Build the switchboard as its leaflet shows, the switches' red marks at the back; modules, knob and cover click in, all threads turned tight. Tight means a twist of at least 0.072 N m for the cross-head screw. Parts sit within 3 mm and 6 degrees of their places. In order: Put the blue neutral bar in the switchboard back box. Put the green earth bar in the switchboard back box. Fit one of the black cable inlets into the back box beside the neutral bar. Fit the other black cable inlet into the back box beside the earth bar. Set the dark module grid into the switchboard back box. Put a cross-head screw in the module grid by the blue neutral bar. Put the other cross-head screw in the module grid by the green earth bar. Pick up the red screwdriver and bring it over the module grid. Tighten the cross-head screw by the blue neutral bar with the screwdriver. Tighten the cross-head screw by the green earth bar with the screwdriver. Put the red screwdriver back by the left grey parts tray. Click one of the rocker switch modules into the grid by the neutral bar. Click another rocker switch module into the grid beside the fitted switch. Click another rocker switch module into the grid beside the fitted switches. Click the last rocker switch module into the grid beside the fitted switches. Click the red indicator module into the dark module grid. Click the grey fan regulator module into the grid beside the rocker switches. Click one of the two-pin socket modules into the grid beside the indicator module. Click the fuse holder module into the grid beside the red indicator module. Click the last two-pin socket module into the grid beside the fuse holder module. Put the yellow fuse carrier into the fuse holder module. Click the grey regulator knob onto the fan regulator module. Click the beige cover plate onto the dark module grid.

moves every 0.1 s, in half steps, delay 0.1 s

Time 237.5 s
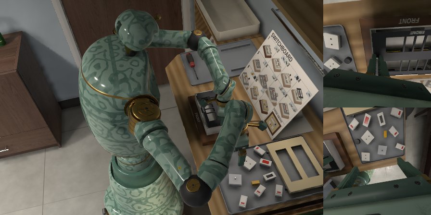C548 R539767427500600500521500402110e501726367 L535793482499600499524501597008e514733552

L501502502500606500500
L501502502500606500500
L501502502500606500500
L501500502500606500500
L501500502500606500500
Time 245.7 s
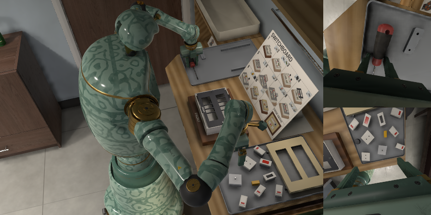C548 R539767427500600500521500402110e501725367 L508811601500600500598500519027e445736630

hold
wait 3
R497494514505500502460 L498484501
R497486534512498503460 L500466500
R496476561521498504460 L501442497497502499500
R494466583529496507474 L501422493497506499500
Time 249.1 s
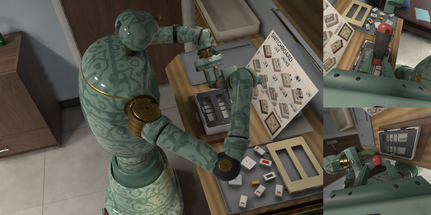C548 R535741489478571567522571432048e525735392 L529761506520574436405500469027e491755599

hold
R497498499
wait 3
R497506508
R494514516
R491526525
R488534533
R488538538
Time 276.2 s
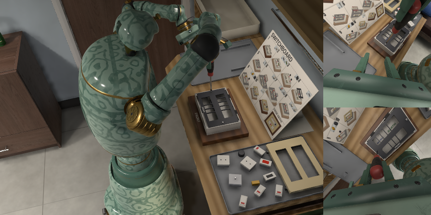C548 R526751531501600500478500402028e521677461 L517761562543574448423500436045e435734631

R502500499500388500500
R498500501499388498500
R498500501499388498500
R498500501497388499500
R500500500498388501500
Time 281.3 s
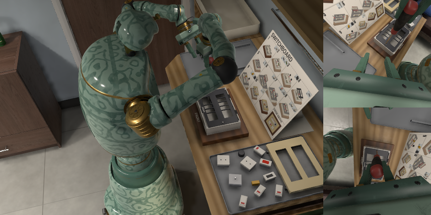C548 R527751531500600502589499546028e530692458 L517761562543574448423500436045e435734631

R500516500499554503500
R500516500500554500500
R500516500500554500500
R502516499501556502500
R502516499501556502500
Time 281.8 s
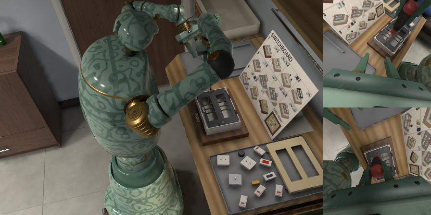C548 R527751531501600502600499498028e527686458 L517761562543574448423500436045e435734631

R500516500500554500500
R500516500498554501500
R500516500498554501500
R499516498500554500500
R499514498500556500500
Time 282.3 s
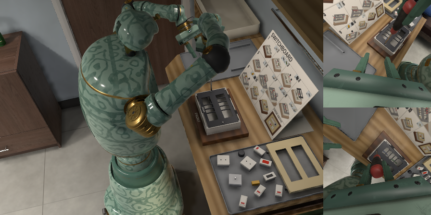C548 R527751531501600501587500451028e523680459 L517761562543574448423500436045e435734631

R500514500501556502500
R502516499499554503500
R500516500500554500500
R499516498500554500500
R499516498500554500500
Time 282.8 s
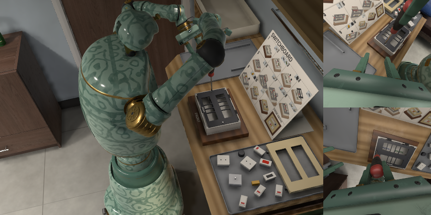C548 R527751531501600501552500415028e519675461 L517761562543574448423500436045e435734631

R500516500501556502500
R500516500500556500500
R500516500500554500500
R502514499501554502500
R500514500501556502500
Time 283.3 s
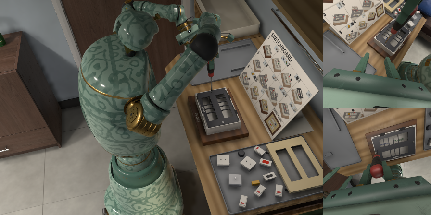C548 R526751531501600501505501400028e514671463 L517761562543574448423500436045e435734631

R499516498500554500500
R499516498500540500500
R499516498498526501500
R499516498498520501500
R499516498498520501500
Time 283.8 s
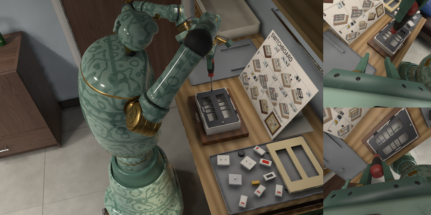C548 R526751531501600501469501405028e511669465 L517761562543574448423500436045e435734631

R499516498498520501500
R501516497498518501500
hold
R501516497498504501500
hold
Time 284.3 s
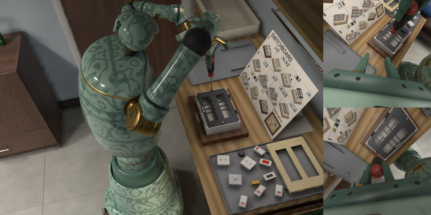C548 R527751531501600501457501410028e510669465 L517761562543574448423500436045e435734631

R499516498
R499514498e513512499
R499502498e517512493
R499492498498492501500e525516487
R497490499498454501500e552542475
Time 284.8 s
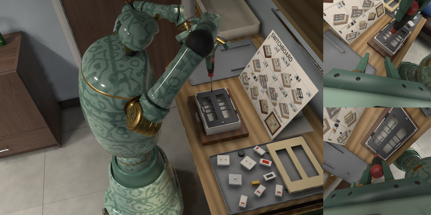C548 R527751531501600500459500409028e514671464 L517761562543574448423500436045e435734631

R497492499500412500500e564560472
R502498499500392500500
R502500499500388500500
R498500501497388499500
R498500501499388498500
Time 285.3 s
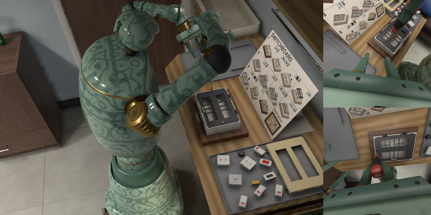C548 R527750531501600501550500413028e526685458 L517761562543574448423500436045e435734631

R498500501500388500500
R499500498498388501500
R500500500499388498500
R498500501499388498500
R497500499499388498500
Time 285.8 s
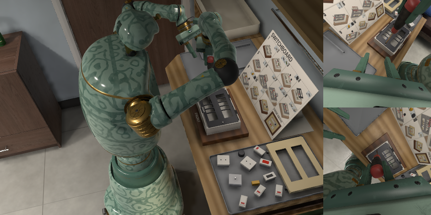C548 R527750531500600502600500499028e532698458 L517761562543574448423500436045e435734631

R497500499499388498500
R498500501499388498500
R498500501499392498500
R500500500499410498500
R499500498500436500500
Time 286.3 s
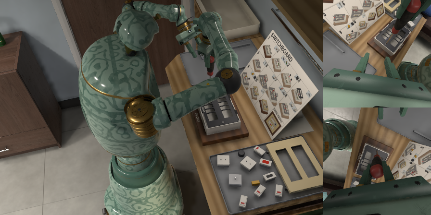C548 R527750531500600502556499583028e535710459 L517761562543574448423500436045e435734631

R499498498500466500500
hold
hold
R498500501500500500500
hold
R499502498
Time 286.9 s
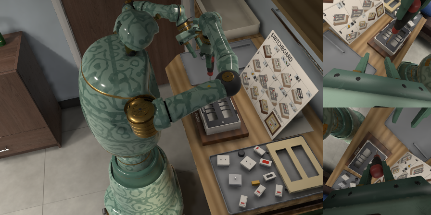C548 R527750531499600502543499590028e535711460 L517761562543574448423500436045e435734631

R499514498
R499526498500504500500
R499526498500522500500
R500526500498542501500
R503522501499552503500
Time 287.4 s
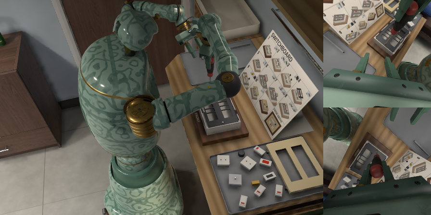C548 R527751530501600503556498583028e535711459 L517761561543574448423500436045e435734631

R502518499499554503500
R503502501500480500500
hold
hold
hold
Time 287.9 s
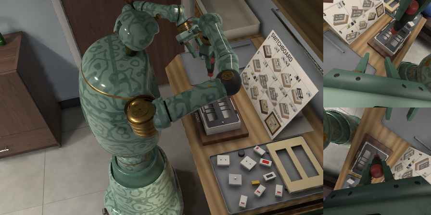C548 R527751531500600502557499582028e535710459 L517761562543574448423500436045e435734631

hold
R500504500
R500510500
R500512500502508499500
R500514500502518499500
R503514501500524500500
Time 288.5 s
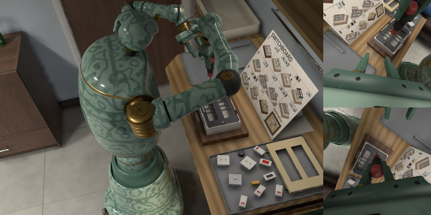C548 R527751531500600503561498579028e535709459 L517761562543574448423500436045e435734631

R503514501500528500500
R501514502500524500500
R500514500500518500500
R502514499500512500500
R502514499500510500500
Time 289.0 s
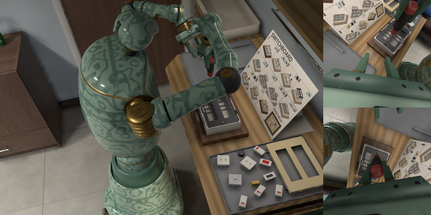C548 R527751531500600502574498567028e534707458 L517761562543574448423500436045e435734631

R502514499500510500500
R501514502499510498500
R501514502499510498500
R502514499500512500500
R502514499502512499500
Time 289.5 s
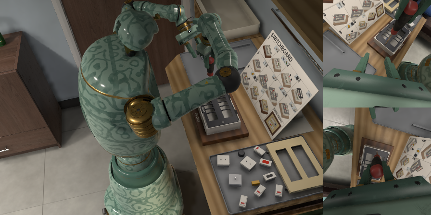C548 R527751531500600502579498561028e534705458 L517761562543574448423500436045e435734631

R502514499502510499500
R503514501500510500500
R503514501500510500500
R503514501499514498500
R502514499499522498500
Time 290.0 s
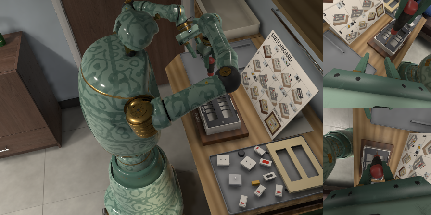C548 R527751531500600502585499553028e534704458 L517761562543574448423500436045e435734631

R503514501499526498500
R502508499499528498500
R502510499499528498500
R502512499499528498500
R502512499499522498500
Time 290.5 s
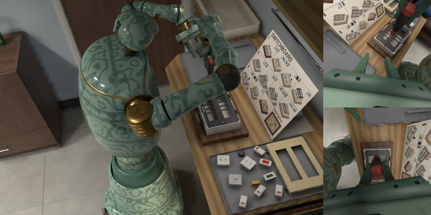C548 R527752531500600503595499531028e534702458 L517761562543574448423500436045e435734631

R502512499499512498500
hold
hold
R504514498499506498500
R504514498499518498500
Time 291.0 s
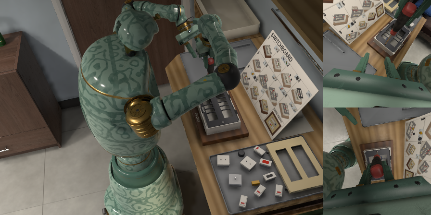C548 R527752531500600503597499525028e533701458 L517761562543574448423500436045e435734631

R502514499499526498500
R503514501499528498500
R504514500499528498500
R504514498499528498500
R504514498499528498500
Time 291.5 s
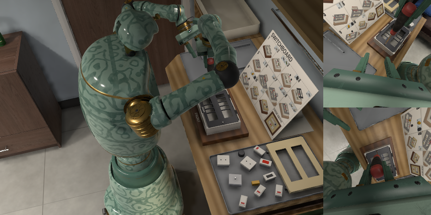C548 R527752531501600503600499502028e533698457 L517761562543574448423500436045e435734631

R504514498499528498500
R504514500499530498500
R504514498498530496500
R504514498498528496500
R504516498498528496500
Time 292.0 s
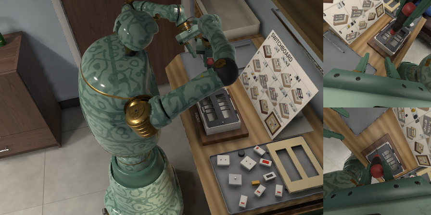C548 R527752531501600503597500477028e531695457 L517761562543574448423500436045e435734631

R504516500498528496500
R504514500498528496500
R506514499499528498500
R506514498499528498500
R506514498498530496500
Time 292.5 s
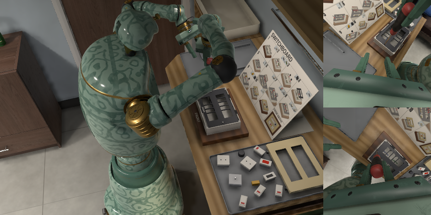C548 R527752531500600503589501454028e530692458 L517761562543574448423500436045e435734631

R504514498498530496500
R506514498498522496500
hold
R506514498498504496500
hold
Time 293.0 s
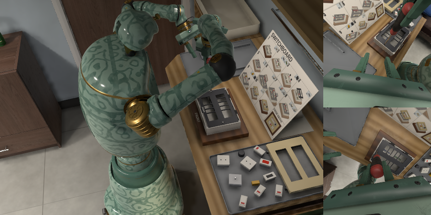C548 R527752531501600503581501441028e529690458 L517761562543574448423500436045e435734631

hold
R504496498
R504480498498494494500
R504478498496456495500
R497488499496412495500
R497498499497392497500
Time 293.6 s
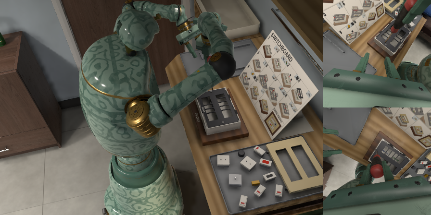C548 R527749531502600501592498461028e530692458 L517761562543574448423500436045e435734631

R499500498497388497500
R498498496495388498500
R497498497495388498500
R497500499497388497500
R497500499497388497500e509552507
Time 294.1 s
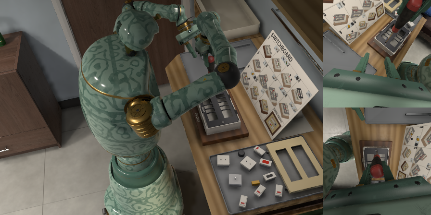C548 R527749530503600501580497560028e534704458 L517761562543574448423500436045e435734631

R498500496497388497500
R497500497497390497500
R497500499497404497500
R497500499497422497500e500536511
R499500498497456499500
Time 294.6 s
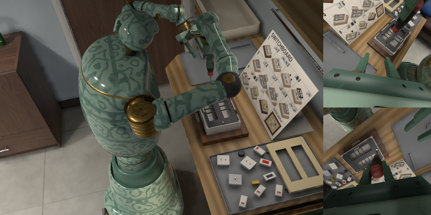C548 R527749530504600502496498600028e535716460 L517761562543574448423500436045e435734631

R500500500500484500500
R498498501500498500500
hold
hold
R502502504497500503500
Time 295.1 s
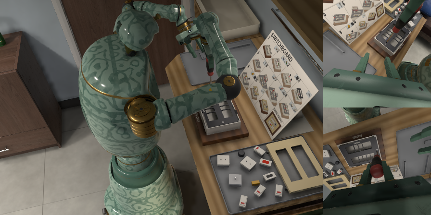C548 R526749530504600502483498599028e535717461 L517761562543574448423500436045e435734631

R502504506495500504500
R502506506497500503500
R499508503
R499508498
R499508498
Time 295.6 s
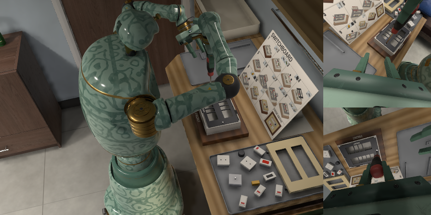C548 R527751531501600500483500599028e535718462 L517761562543574448423500436045e435734631

R500506500
R497506499
hold
hold
hold
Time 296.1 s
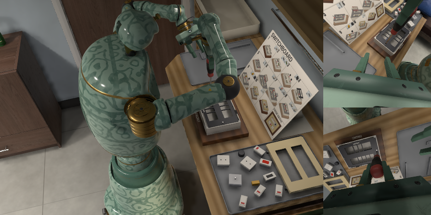C548 R527752531502600501483500599028e535718462 L517761562543574448423500436045e435734631

R500508500498508501500
R499510498498520501500
R499512498498530501500 L500500500
R499514498498532501500
R500514500499532503500
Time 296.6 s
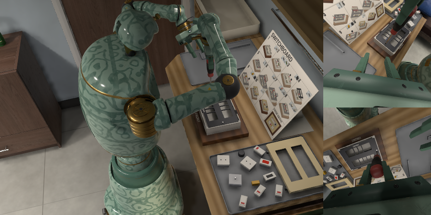C548 R527752531502600500499500600028e535716462 L517761562543574448423500436045e435734631

R499512498499532503500
R499512498498534501500
R499514498498534501500
R499514498499528503500
R500500500500494500500
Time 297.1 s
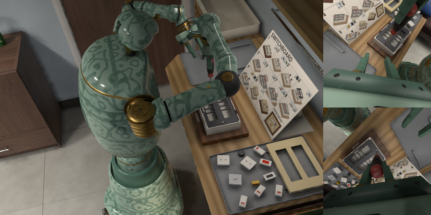C548 R527752531502600500527499596028e535712461 L517761562543574448423500436045e435734631

hold
hold
hold
hold
R500492500
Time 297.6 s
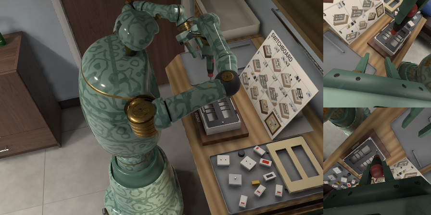C548 R527752531502600500522500597028e535713461 L517761562543574448423500436045e435734631

R500486500500498500500
R500480496500492500500
R501478487500484500500
R505478467500458500500
R509480450498432501500
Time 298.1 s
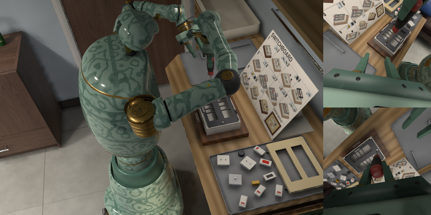C548 R527748529502600500513499599028e535711458 L517761562543574448423500436045e435734631

R512488436498410501500e516516447
R512494427496398502500e516508432
R514496422496392502500e512496423
R514496422498390501500e509494420
R512496423499390503500e505496420
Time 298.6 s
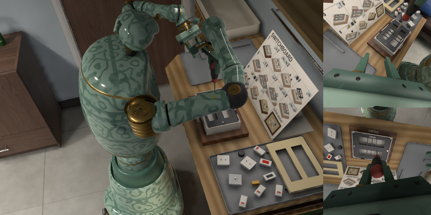C548 R531746511501600501431500573028e539712440 L517761562543574448423500436045e435734631

R512498423498390501500e501496421
R514496422498390501500e496494419
R512498423498390501500e493500423
R513500429498398501500e490506432
R510506437498412501500e491522445
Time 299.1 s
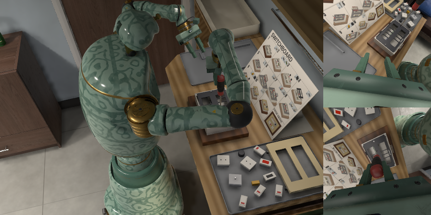C548 R534745491500600502402500481028e538713420 L517761562543574448423500436045e435734631

R507508456499438503500e494528461
R504510474501464502500
R502506490500484500500
hold
R497500499
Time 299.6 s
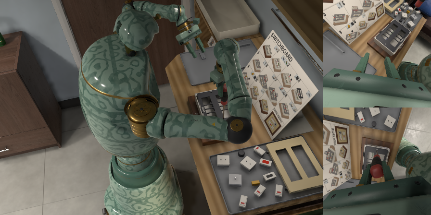C548 R536747483499600502418500443028e537718415 L517761562543574448423500436045e435734631

hold
hold
R497508499
R497514499
R497514499
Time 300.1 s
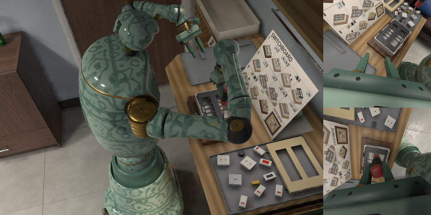C548 R536749483499600501417500444028e537719414 L517761562543574448423500436045e435734631

R497510499
R497508499
R500508500
R500506500
R498506501
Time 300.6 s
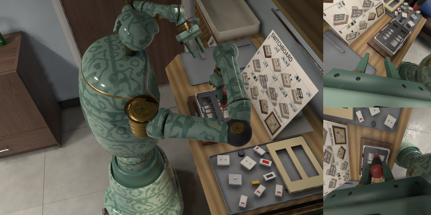C548 R535751482499600502417500444028e537721414 L517761562543574448423500436045e435734631

hold
hold
hold
R499506498501524502500
R499506498501568502500
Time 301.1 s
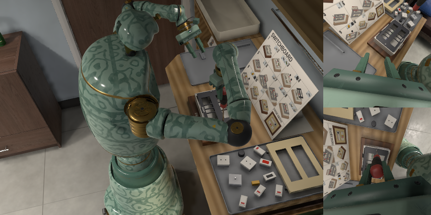C548 R535751482499600502414500449028e537721414 L517761562543574448423500436045e435734631

R500504500500602500500
R500504500498612501500 L500500500
R500504500498614501500
R499504498500614500500
R499504498500614500500
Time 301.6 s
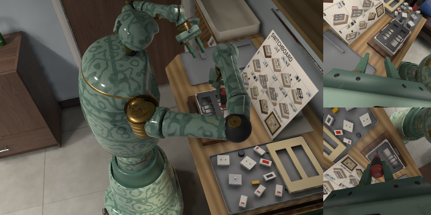C548 R535751483501600502410500544028e535710411 L517761562543574448423500436045e435734631

R501506497498614501500
R499506498498614501500
R499506498498614501500
R499504498500612500500
R501504497501612502500
